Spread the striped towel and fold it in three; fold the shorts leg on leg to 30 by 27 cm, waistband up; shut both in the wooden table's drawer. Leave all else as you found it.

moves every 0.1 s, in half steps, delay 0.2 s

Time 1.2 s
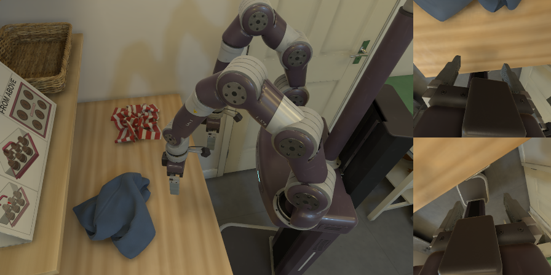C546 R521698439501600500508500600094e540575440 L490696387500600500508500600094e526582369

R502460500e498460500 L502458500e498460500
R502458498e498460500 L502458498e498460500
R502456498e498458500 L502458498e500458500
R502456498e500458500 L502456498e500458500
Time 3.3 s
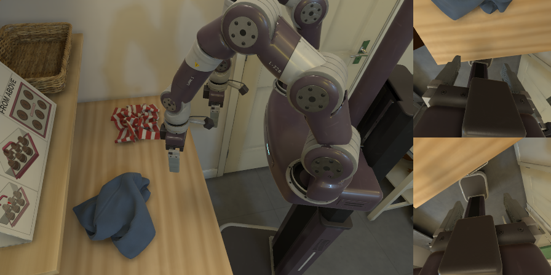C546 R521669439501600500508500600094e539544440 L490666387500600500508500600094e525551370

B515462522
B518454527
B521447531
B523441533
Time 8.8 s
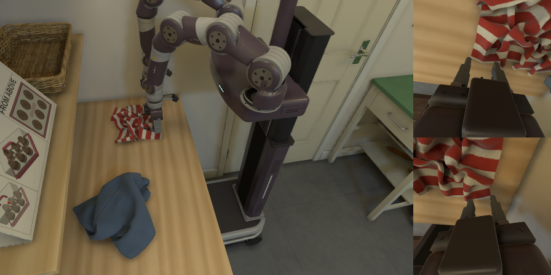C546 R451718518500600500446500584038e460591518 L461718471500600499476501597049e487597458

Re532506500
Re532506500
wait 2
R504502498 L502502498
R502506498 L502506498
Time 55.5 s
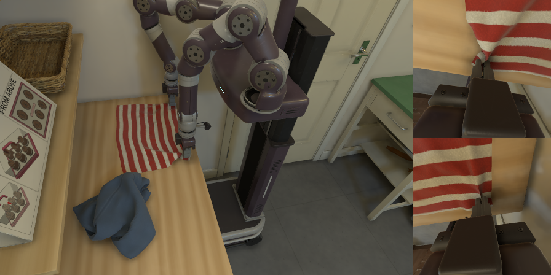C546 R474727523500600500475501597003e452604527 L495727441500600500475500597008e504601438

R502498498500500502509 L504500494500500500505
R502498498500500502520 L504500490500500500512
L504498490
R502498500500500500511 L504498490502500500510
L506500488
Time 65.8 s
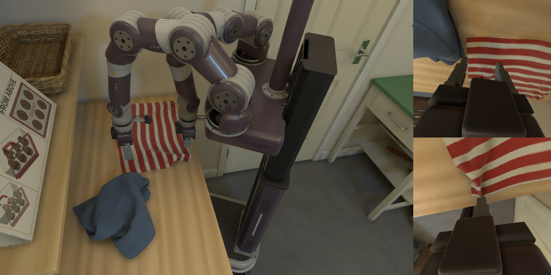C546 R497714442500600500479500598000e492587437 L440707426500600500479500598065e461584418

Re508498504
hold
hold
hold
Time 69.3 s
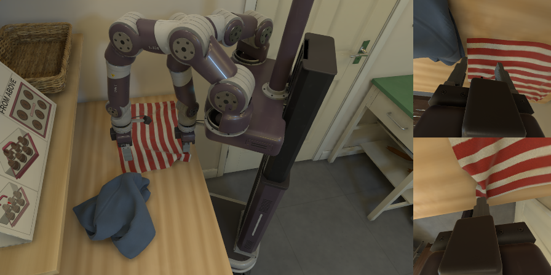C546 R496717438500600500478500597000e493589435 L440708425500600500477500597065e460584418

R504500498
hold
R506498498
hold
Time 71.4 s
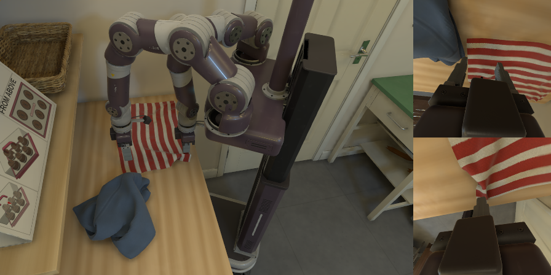C546 R496717438500600500479500598000e493590435 L440708425500600500477500597065e461584418

hold
R506496506
hold
R502496502500500500540
R502498504500500500540
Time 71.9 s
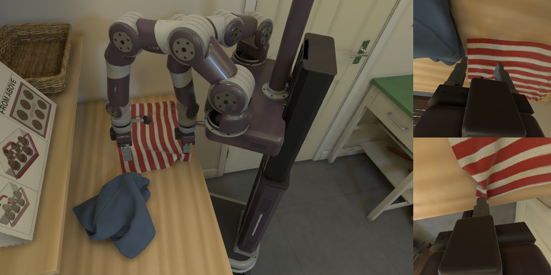C546 R496717438500600500479500598000e493590435 L440708425500600500477500597065e460584418

R500498508500500500536
R500500516
R500498522500498500480
R500498530
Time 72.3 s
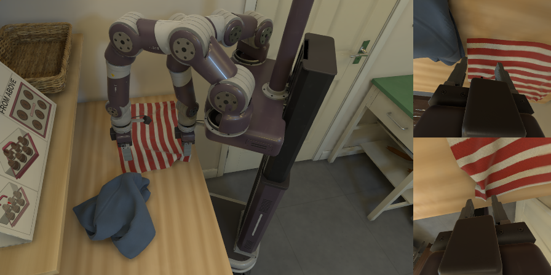C546 R496717439500600500479500598042e492590435 L440708425500600500477500597065e461584418

R498498534500498502481
R498498534
R500496530500500500493
R500496524
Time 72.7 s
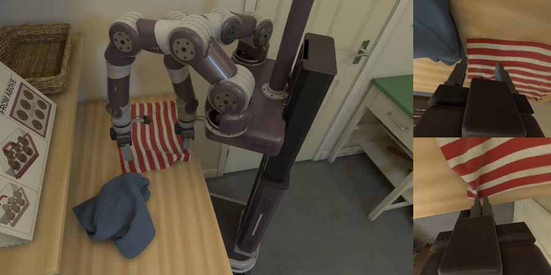C546 R495717445500600500477500597007e489590439 L440708425500600500477500597065e461584418

R500498518
R500500512500498502500
hold
hold
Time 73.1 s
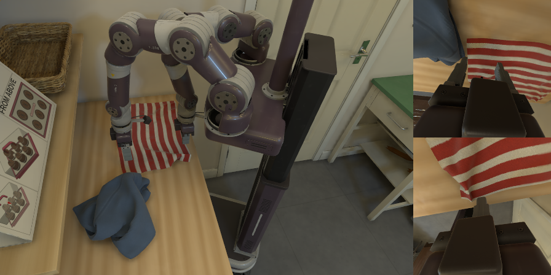C546 R495717450500600500477500597000e486590443 L440708425500600500477500597065e461584418

hold
R502498500
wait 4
R502498498
R500498494
R496498490
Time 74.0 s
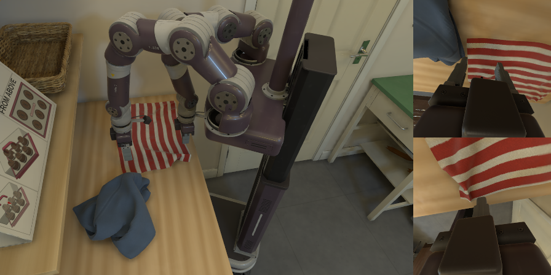C546 R495717450500600500477500597000e486590444 L440708425500600500477500597065e461584418

R494498484
R494498480
R494498476
R498498476
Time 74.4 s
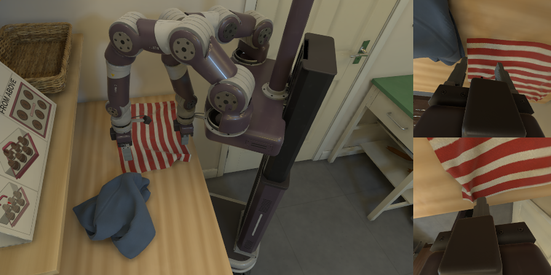C546 R494716448500600500477500597000e487590443 L440708425500600500477500597065e461584418

R500496474
R504496478
R508496480
R512496482
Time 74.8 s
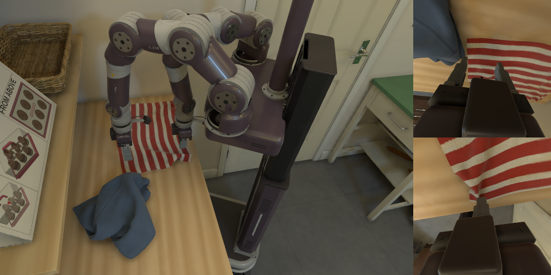C546 R493716442500600500477500597000e489589439 L440708425500600500477500597065e461584418

R514496486
R514498492500500498500
R514498496
R514498496
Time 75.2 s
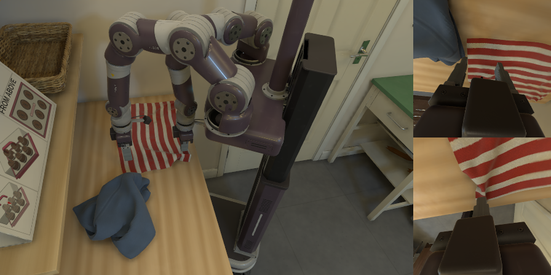C546 R495716438499600500477500597000e492588436 L440708425500600500477500597065e461584418

R512498498
hold
R502498502500500500500 L502498502
hold
hold
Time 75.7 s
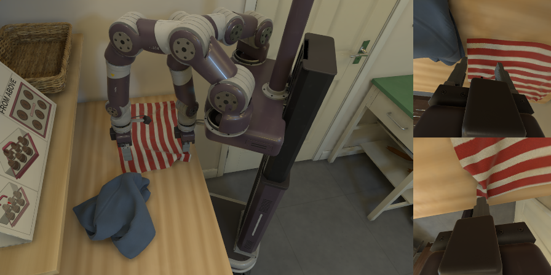C546 R496716438500600500477500597000e493588435 L440708425500600500477500597065e461584418

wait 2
R500500516
R498500530
R498500540
R498500538
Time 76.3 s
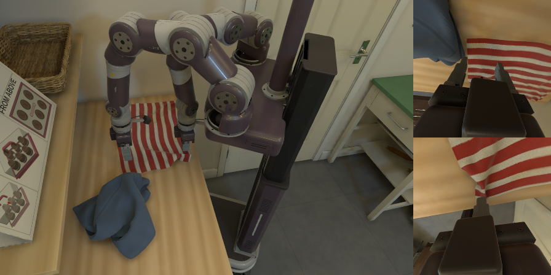C546 R496716440500600500477500597000e492588436 L440708425500600501477500597065e460584418

R500498524500500502500
hold
hold
hold
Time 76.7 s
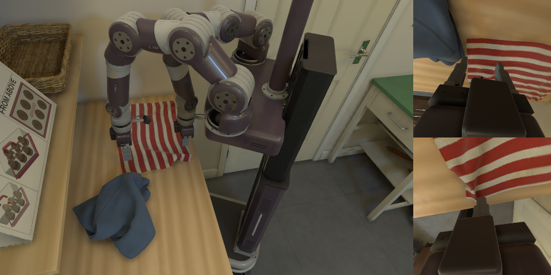C546 R495716446500600500477500597000e488589441 L440708425500600500477500597065e460584418

L502498500
R500500502500498500500 B500500499
L502498498500498500500 B499501497
R500498500500498500500 L500498496 B498502495
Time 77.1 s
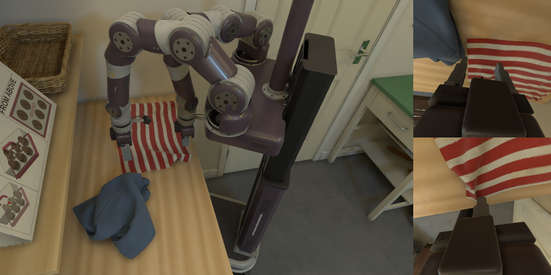C546 R495716446500600500477500597000e489589441 L440708425500600500477500597065e461584418

R498498500500498500500 L500498494500498500500 B498502494
R496498498500496500500 L500498494500496500500 B497502492
R496500500500496500500 L500498494500494500500 B496503490
R494500502500496500500 L498498492 B496504488
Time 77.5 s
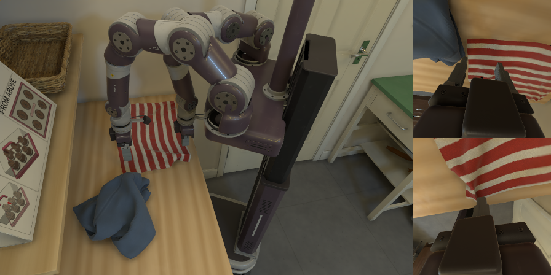C546 R495716446500600500477500597000e489589441 L440708425500600501477500597065e460584417

R494498500500494502500 L498498490500494502500 B496504486
R492498500500494502500 L498498488500494502500 B495505484
R492498500500494500500 L498498486500494500500 B494506483
R492498500500492500500 L498498486500492500500 B493506482
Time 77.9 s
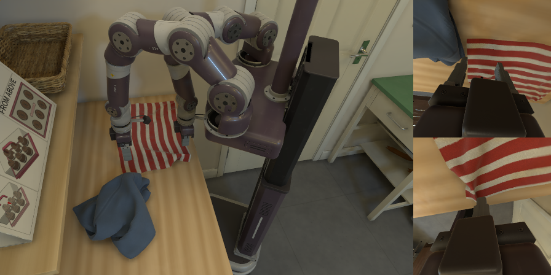C546 R495716446500600500477500597000e490589442 L440708425500600501477499597065e460584417

R490498500500492500500 L496498484500492500500 B493506481
R490498500500492500500 L496498484498492500500 B493506479
R490500500500492500500 L496498484498492500500 B493507478
R488500500500490500500 L496498484500490500500 B492507477
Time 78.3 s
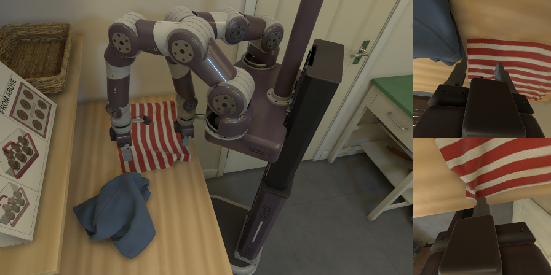C546 R495716446500600500477500597000e491588443 L440708425500600501477499597065e460584417

R488498500500490500500 L496498482500490500500 B492507477
R488498498500490502500 L496498480500490500500 B492508476
R488498500500490502500 L496498480500490502500 B492508476
R486498500500490500500 L494498480500490502500 B492508475
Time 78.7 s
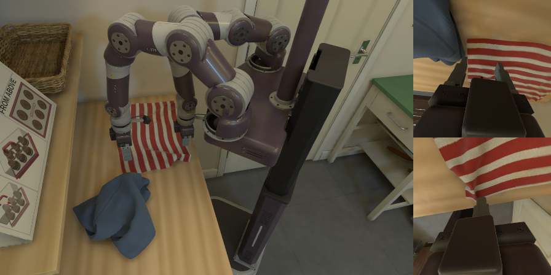C546 R495716446500600500476500597000e494588445 L440708425500600501476500597065e460584416

R486498500500490500500 L494498480500490500500 B492508475
R486500500500490500500 L494498482500490500500 B491508475
R488500500500490500500 L496498480498490500500 B491508475
R490498498500490500500 L498498480498490500500 B492508475
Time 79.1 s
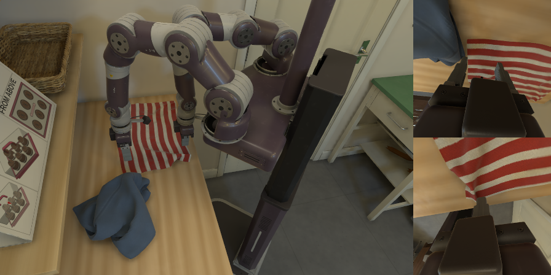C546 R495716446500600500476500597000e496588446 L439708425500600501476499597065e460584416

R488498498500490502500 L496498480500490500500 B492507476
R486498500500492502500 L494498482500492500500 B492507477
R488498500500492500500 L496498484500492500500 B492507477
R490498500500492500500 L496498484500492502500 B493507478
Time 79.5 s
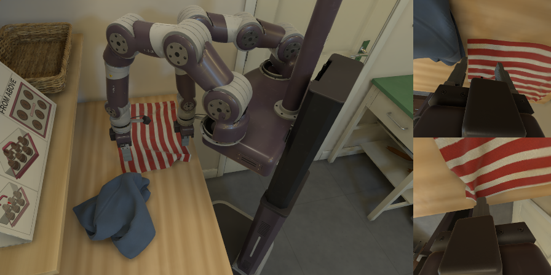C546 R495716446500600500476500597000e499588447 L440708425500600501476499597065e460584415

R490498500500492500500 L496498484500492502500 B493507480
R490498500500492500500 L498498484500492500500 B493506481
R490498498500492500500 L498498484500492500500 B494505482
R492498500500494502500 L498496486498492500500 B495505483
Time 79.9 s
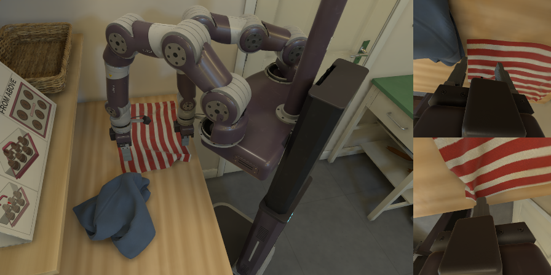C546 R495716446500600500477500597000e502589447 L439708425500600501477499597065e459584415

R494498500500494500500 L498496490498494500500 B495505484
R494500500500494500500 L498498490500496500500 B495505486
R496498500 L500500490500496500500 B496504488
R498498500500496500500 L500498492500496500500 B496503490
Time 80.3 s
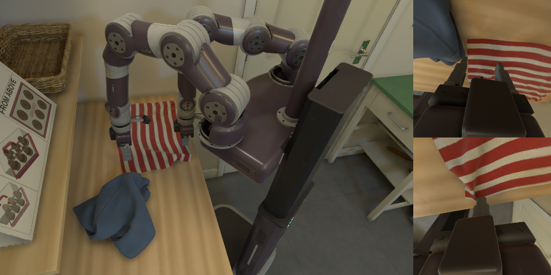C546 R495716446500600500477500597000e504589447 L440708425500600500477500597065e459584415

R498498500500496500500 L500498494500496500500 B497502492
R498500500 L500496496 B498502494
L502498498500498502500 B499502495
L500498498
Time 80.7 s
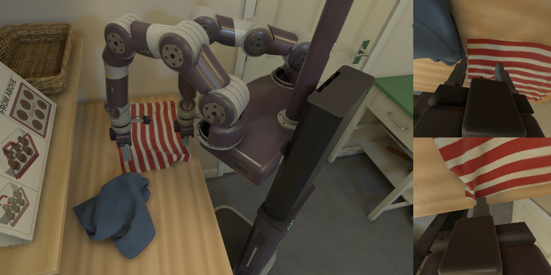C546 R495716446500600500477500597000e506589447 L440708425500600501477500597065e459584415

R502498500 L502498498
hold
hold
hold
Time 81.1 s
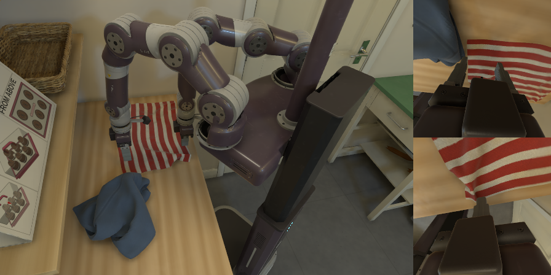C546 R495716446500600500477500597000e506589447 L439708425500600501477499597065e459584415

hold
R504500492
R506502486
R510506478500498500500
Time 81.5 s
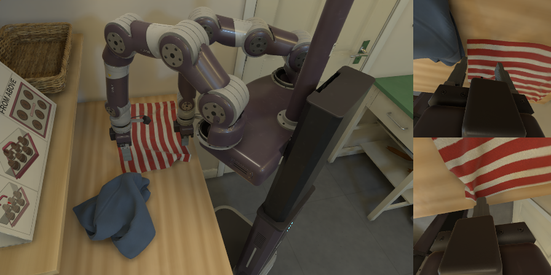C546 R495716446500600500477500597000e506589447 L439708425500600501477499597065e459584415

R512510470
R512516468
R512520470500498502500
R510522478
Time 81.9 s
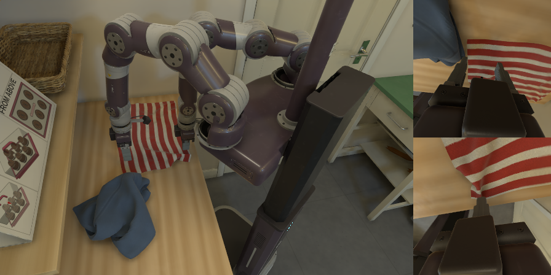C546 R496718440500600500476500597000e506590443 L439708425500600501477499597065e459584415

R506524486500498500500
R504526492
R504526494
R504520498
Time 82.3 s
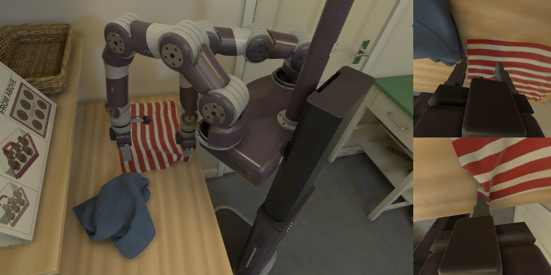C546 R497723436500600500475500597000e506595438 L439708425500600501477499597065e459584415

R502514500
R502508500
hold
hold
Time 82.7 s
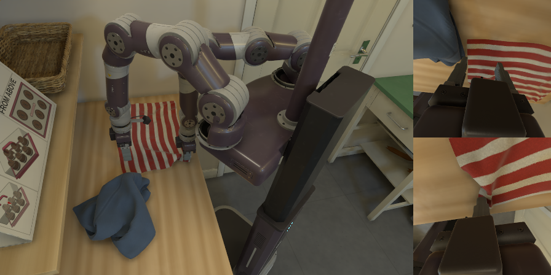C546 R498727436500600500475500597000e505600437 L439708425500600501477499597065e459584415

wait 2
R502500500
hold
R502500500
R502502500
hold
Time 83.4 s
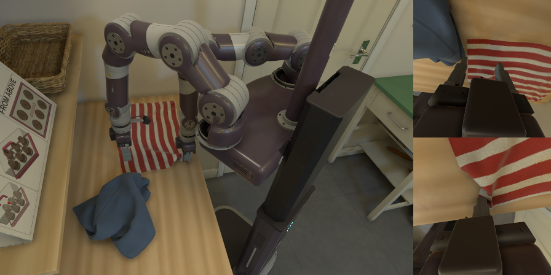C546 R498728436500600500475500597000e505601437 L439708425500600501477499597065e459584415

R504502498
R508500494
R512500490
R514502488
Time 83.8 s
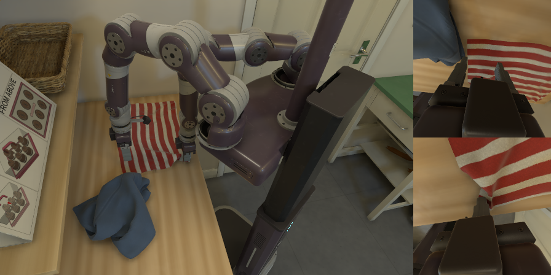C546 R498728435500600500475500597000e505601437 L439708425500600501477499597065e459584415

R514502486
R514502486
R514500488
R514502488
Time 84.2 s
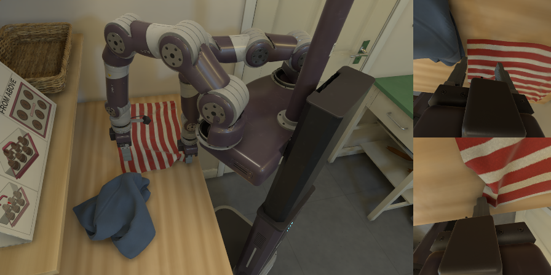C546 R500729433500600500475500597000e506602434 L439708425500600501477499597065e459584415

R510502490
hold
hold
hold
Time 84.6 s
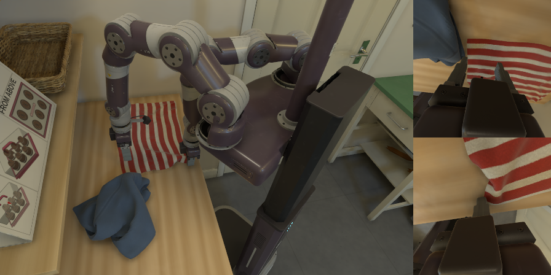C546 R502729430500600500475500597000e507602432 L439708425500600501477499597065e459584415

R502492500
R504486500
R502478502
R502474502500498500529
R498470506
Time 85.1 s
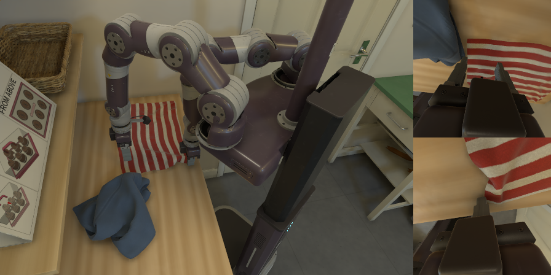C546 R502728430500600500475500597000e507601432 L439708425500600501477499597065e459584415

R496472514500500500540
R490476522
R490482526500500500511
R490486524
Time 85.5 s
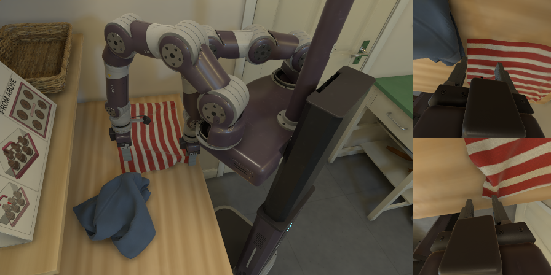C546 R501722432500600500475500597053e507595433 L439708425500600501477499597065e459584415

R494492518
R498496510
hold
hold
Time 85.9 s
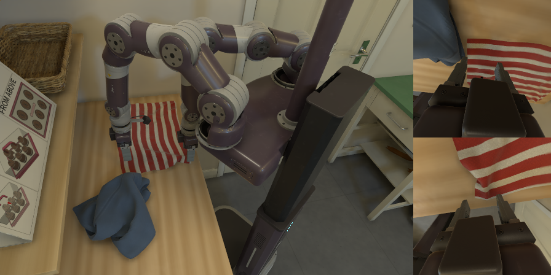C546 R499720437500600500475500597064e506593438 L439708425500600501477499597065e459584415

R500498502500502500500 L502504498
R498498504500502500497 L500510496500498500500
R498500506500504500500 L496520492500496500500
R496504508500506502500 L494526490500494500500
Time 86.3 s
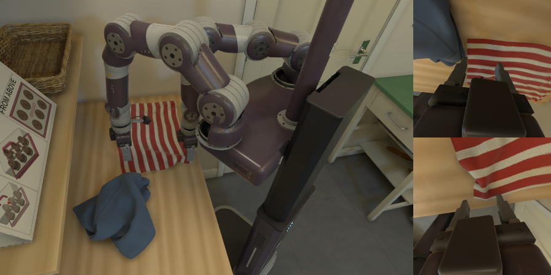C546 R499720437500600500475500597064e506593439 L439708425500600501477499597065e459584415

R496508508500506502500 L496534488500494500500
R498510508500506500495 L496536490500494502500
R498512506500506500500 L498540492500494502500
R498514502500506500500 L500540496500494500500
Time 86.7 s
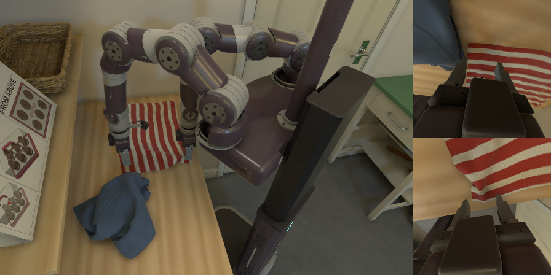C546 R497721439500600500478500598061e506594440 L438714423500600500473500596065e456590414

R502516502 L502536498
R504518500 L502530500
R502514500 L504522500
R502510500 L504516500
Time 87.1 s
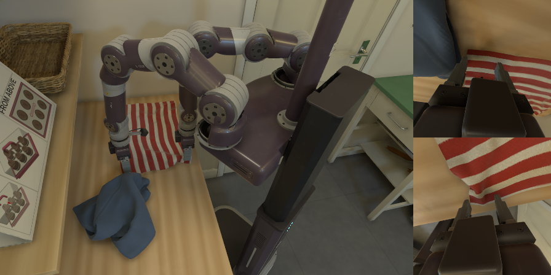C546 R497724439500600500482500598056e505597441 L437723422500600500469500595065e454598413

R502506500
L502500500
L502498500
hold
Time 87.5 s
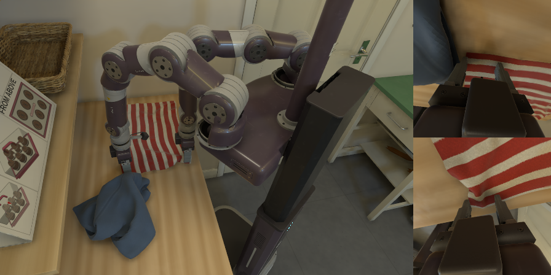C546 R497727439500600500482500598056e505600441 L437727422500600500470500595065e454602414

hold
R504500500 L502500500
R504502500 L502502500
R502504500 L502502500
R502504500 L502502500
R502504500 L504504500
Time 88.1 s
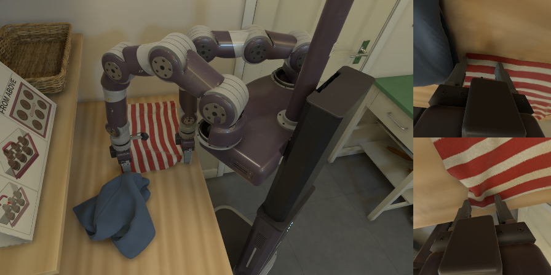C546 R497727439500600500482500598056e505600441 L437727421500600500470500595065e454603413

R502504500 L504504500
R502504500 L502504502
R502504502500500502491 L502502502500500500489
L502500500
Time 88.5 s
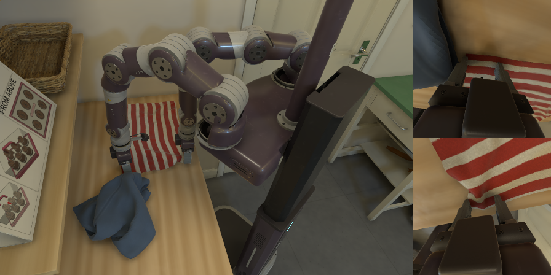C546 R497728439500600500482500598056e505601441 L437729421500600501470500595065e454604414

R502500500 L502502500
R502502500
R502504500 L502502500
R502504500
